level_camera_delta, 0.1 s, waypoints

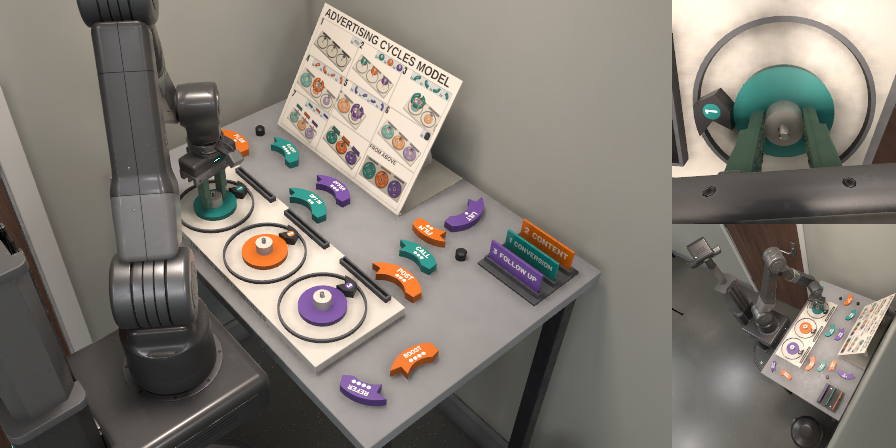R -250 992 1148, 0 100 0, -63 0 -78, 30. Base. Camera 1040, 0 68 73, 100 0 0

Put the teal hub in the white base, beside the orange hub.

R500501500500499500518 B500500500
